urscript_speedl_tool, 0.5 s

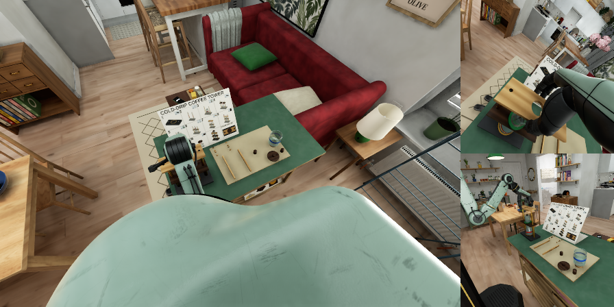R -216 666 368, 0 100 0, -42 0 91, 66, tips 18 14 148, 31 99 150, 8 100 150, -13 51 67. Camera 953, 0 86 50, 100 0 0

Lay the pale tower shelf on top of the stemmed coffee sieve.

speedl(in_tool([-0.001, 0.003, 0.016, 0.00, 0.00, 0.00]), a=5)
rq_move(140)
set_thumb([0.000, 0.000, 0.000])
set_index([0.000, 0.000, 0.000])
set_middle([0.000, 0.000, 0.000])
set_ring([0.000, 0.000, 0.000])
